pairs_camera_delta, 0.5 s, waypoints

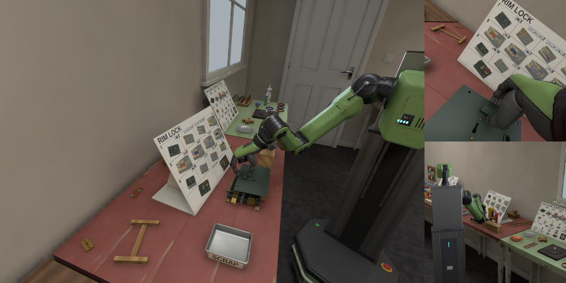R 122 124 792, 4 91 41, -95 -9 29, 27, tips 16 24 124, 23 65 125, 6 67 125, -10 43 55. Base. Camera 550, 3 -89 -45

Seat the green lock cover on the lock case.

position x=-13 y=+15 z=+29 rotation rx=-0.1 ry=+0.5 rz=+2.8 grip=-15 thumb thumb_x=+3 thumb_y=+25 thumb_z=-8 index index_x=-1 index_y=-13 index_z=-4 middle middle_x=+0 middle_y=-15 middle_z=-7 ring ring_x=+0 ring_y=+0 ring_z=+0 | base forward=+0 left=+0 turn_left=+0.0
